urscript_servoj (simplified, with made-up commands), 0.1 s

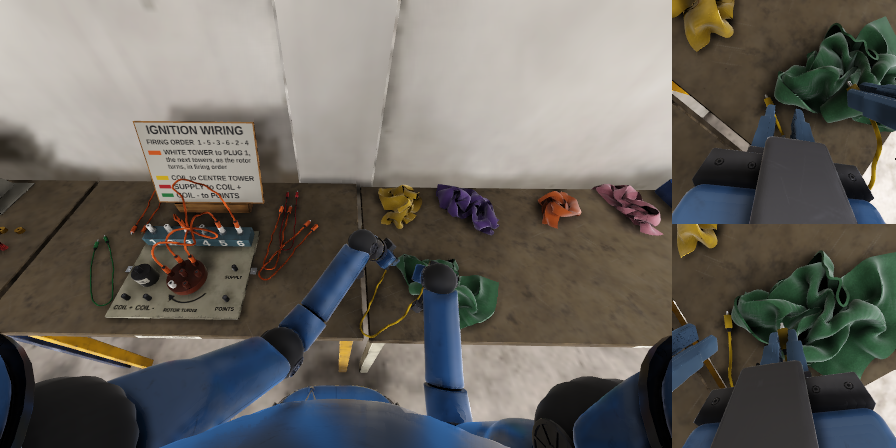R joints 5 -9 118 -10 -80 18, 474 -287 71, 46 -20 -87, -40 -92 1, 13. L joints -35 22 77 16 -67 -26, 543 -185 71, 28 -52 -81, -86 -51 3, 26. Torso joints 722. Base. Head 0 52. Camera 106 0 815, 61 0 -79, 0 -100 0
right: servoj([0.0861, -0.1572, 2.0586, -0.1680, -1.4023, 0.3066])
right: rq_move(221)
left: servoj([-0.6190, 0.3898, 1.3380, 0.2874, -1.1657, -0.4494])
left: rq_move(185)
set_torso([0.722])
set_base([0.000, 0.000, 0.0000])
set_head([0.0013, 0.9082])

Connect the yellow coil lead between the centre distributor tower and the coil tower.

right: servoj([0.1700, -0.1752, 2.0784, -0.0404, -1.3821, 0.0789])
right: rq_move(255)
left: servoj([-0.6779, 0.4266, 1.3105, 0.0848, -1.1356, -0.1256])
